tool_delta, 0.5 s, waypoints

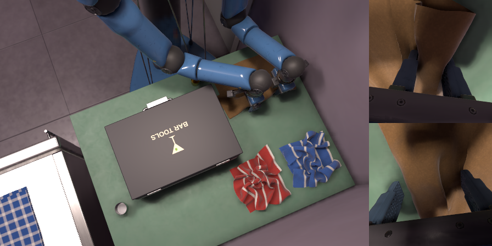R 250 1309 403, -2 100 4, -39 -5 92, 89. L 372 1323 455, -1 100 3, 38 3 -93, 38. Base. Camera 1339, 0 97 22, 100 0 0

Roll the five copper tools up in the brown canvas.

R500502501500500500499 L500500500500500500496 B500500500
